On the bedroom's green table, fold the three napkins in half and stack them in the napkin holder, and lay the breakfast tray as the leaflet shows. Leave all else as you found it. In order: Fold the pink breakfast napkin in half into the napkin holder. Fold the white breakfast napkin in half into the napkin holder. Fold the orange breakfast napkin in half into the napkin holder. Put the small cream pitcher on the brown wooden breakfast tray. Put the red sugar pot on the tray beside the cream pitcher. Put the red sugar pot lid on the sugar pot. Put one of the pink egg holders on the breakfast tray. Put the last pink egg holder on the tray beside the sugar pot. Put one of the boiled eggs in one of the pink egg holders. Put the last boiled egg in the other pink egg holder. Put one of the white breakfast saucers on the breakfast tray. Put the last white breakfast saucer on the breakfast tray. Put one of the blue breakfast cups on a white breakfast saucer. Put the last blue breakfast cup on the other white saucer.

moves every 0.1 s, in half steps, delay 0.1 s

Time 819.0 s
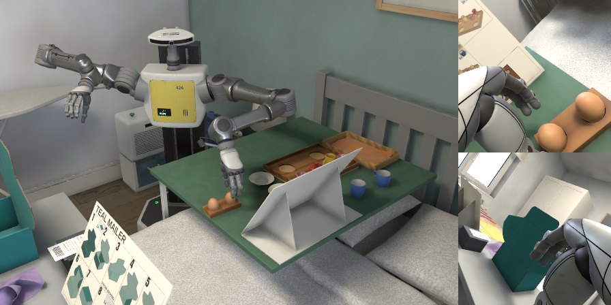C528 R347680672493581442489442419069t512508634i525594636m507593635r489594631e286646777 L499728604500600500458500591060t512487634i526411636m507411636r489457572e556674687

L499528502500500500500
L499524502
L499518502
L499510502
L501506502
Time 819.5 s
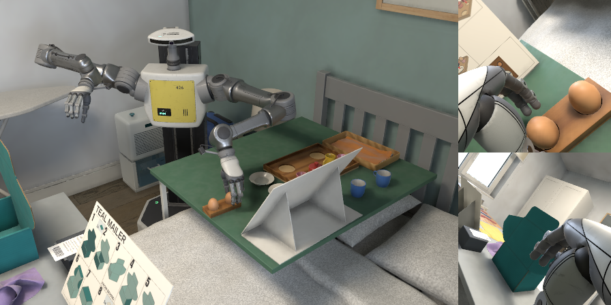C528 R347680672493581442489442419069t512508634i525594636m507593635r489594631e286646777 L499735604500600500458500591060t512487634i526411636m507411636r489457572e556678687

L501502502
hold
Lt500498500i500502500m500502500
Lt501495500i500505500m500505500
Lm500505500
Lt501496500i500505500m500506500
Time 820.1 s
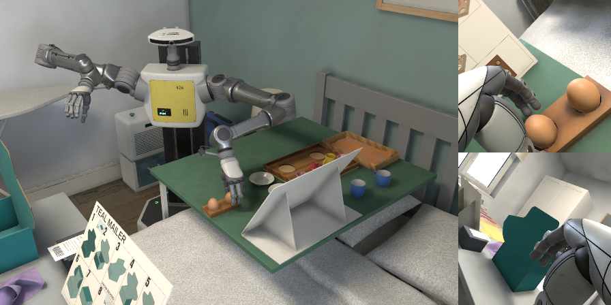C528 R347680672493581442489442419069t512508634i525594636m507593635r489594631e286646777 L499736604500600500458500591054t513485634i526414636m507415636r489457572e556678687

Lt501496500i500505500m500506500
Lt501496500i500505500m500506500
Lt501496500i500505500m500506500
Lt501496500i500505500m500506500
Lt501496500i500506500m500506500
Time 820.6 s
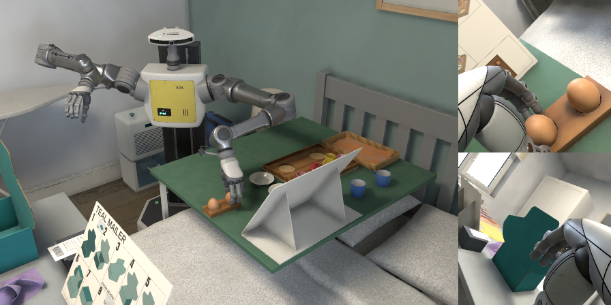C528 R347680672493581442489442419069t512508634i525594636m507593635r489594631e286646777 L499736604500600500458500591039t514479634i526422636m507424636r489457572e556678687

Lt501496500i500506500m500506500
Lt500501500i500506500m500501500
Li500503500
Lt501494499m500503498r500500499
Lt501491499m500504499r500500497
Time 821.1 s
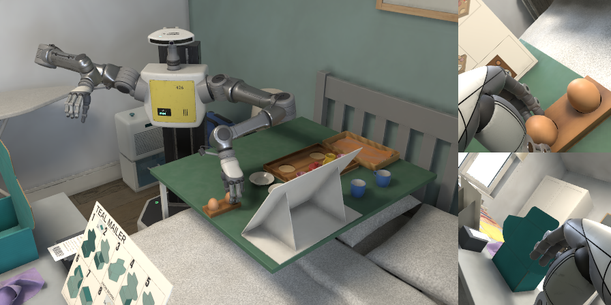C528 R347680672493581442489442419069t512508634i525594636m507593635r489594631e286646777 L499735604500600500458500591034t514479634i526428636m507428636r489457572e556678687

Lt501493499i500500499
Li499502499r500500497
Lr500500497
hold
Lr500499498
